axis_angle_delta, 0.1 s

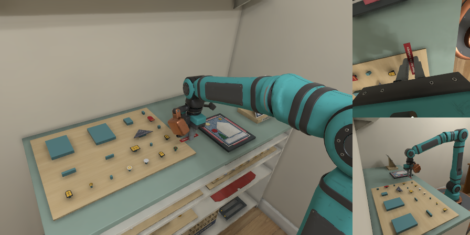R 546 -314 846, 0 1 -100, -92 39 0, 15. Camera 247 365 1417, 40 -73 -55, -85 -52 8

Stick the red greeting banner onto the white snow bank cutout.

position: -4.7 -5.4 0.0; rotation: -0.72 0.69 -0.08 0.5; gripper: 1.2
